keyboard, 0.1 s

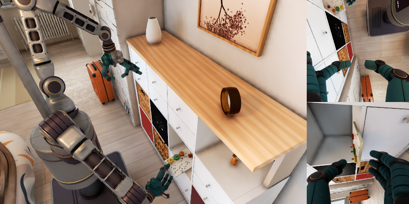R -1 1422 864, 54 17 82, -11 99 -13, 84, tips 0 -57 232, 37 56 235, 0 55 235, -37 55 234. L -322 807 1280, 7 100 2, -95 7 -29, 44, tips 0 37 208, 37 -164 207, 0 -35 211, -37 -164 207. Camera 1834, -5 64 77, 100 7 0

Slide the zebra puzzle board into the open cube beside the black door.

R> a1 r6 w1 k1 e4 j1 z34 thumb 0 -5 0 index 0 5 0 middle 0 5 0 ring 0 5 0
